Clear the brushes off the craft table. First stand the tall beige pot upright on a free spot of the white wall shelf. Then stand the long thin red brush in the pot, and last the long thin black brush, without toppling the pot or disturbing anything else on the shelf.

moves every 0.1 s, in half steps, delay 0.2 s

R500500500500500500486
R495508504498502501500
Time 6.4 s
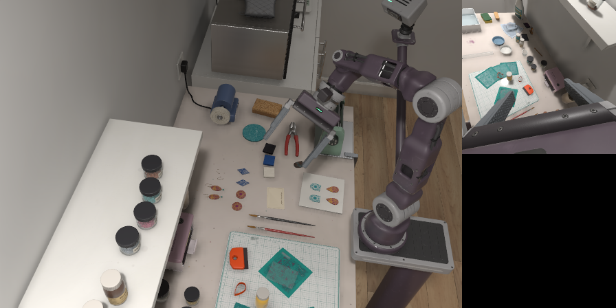C549 R538719440445575462418461541110e604650415

R485520512494506502500
R471538521490512501500
R461554528488518502500
R451568536486522503500
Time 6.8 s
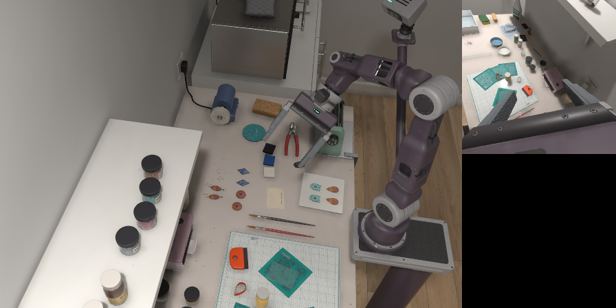C549 R534725443442572461421462548096e601650419

R444576541484526503500
R441582542482530502500
R441584542484530502500
R441584542484530502500
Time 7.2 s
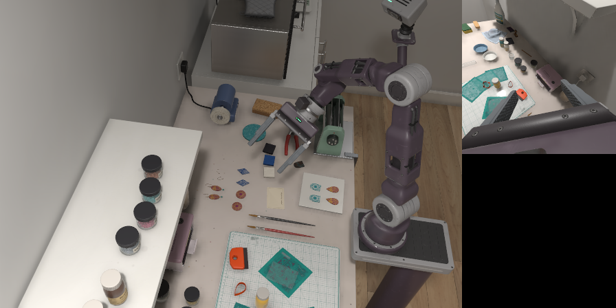C549 R522741451434566464432469566096e591655434

R439584543485532501500
R438584541485532501500
R439584538485532499500
R440584540485532499500
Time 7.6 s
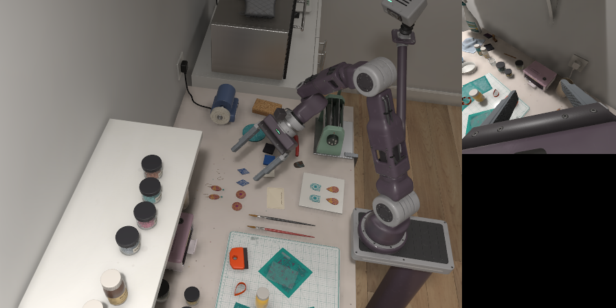C549 R511756458428562470446476580096e580664450

R438584541485532501500
R435586540486532503500
R437584537488532502500
R436584535487532500500
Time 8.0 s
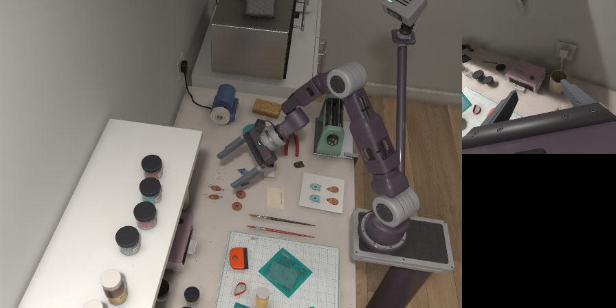C549 R496776467422559481467487594096e570679463

R433582534486532503500
R434576529487530505500
R436566524489528504500
R446550515492524503500
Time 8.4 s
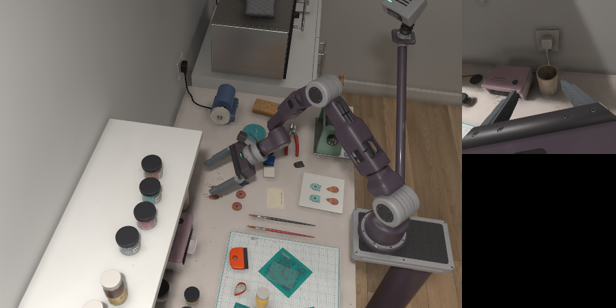C549 R484791472418557491486495599096e561697471

R459534510495518504500
R474518505497510503500
hold
R496500501
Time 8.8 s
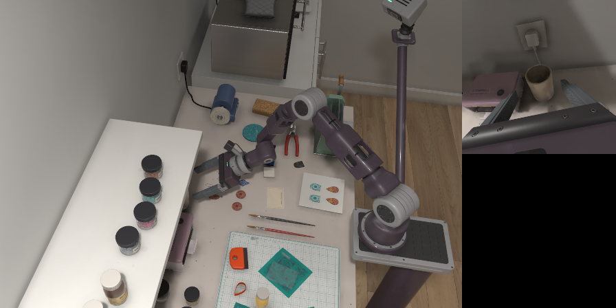C549 R475799474417555498498500600096e555706471

hold
hold
R492502501
R481508500
R466518501
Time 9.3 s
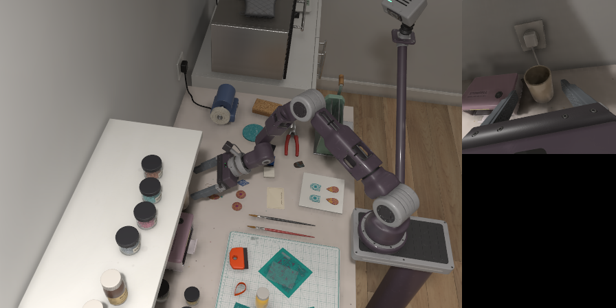C549 R475800475417555499499500600096e555707471

R454528501
R448534501
R448534501
R454530501
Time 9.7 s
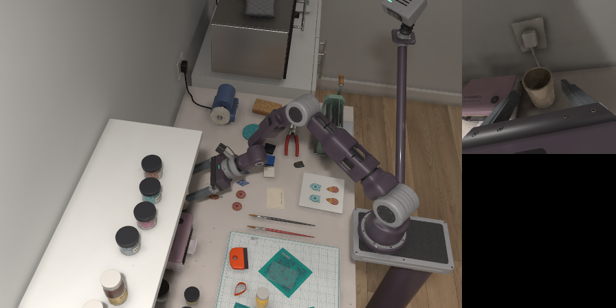C549 R466805475416555498498500600096e550714470

R460526501
R468522500
R473518501
R482510502
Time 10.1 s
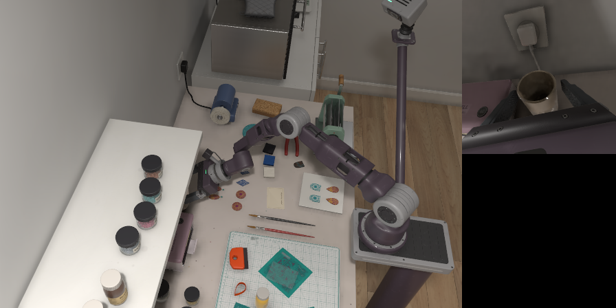C549 R457811475417555498498500600096e546723467

hold
hold
R500502500500502500460
R500500500500502500460
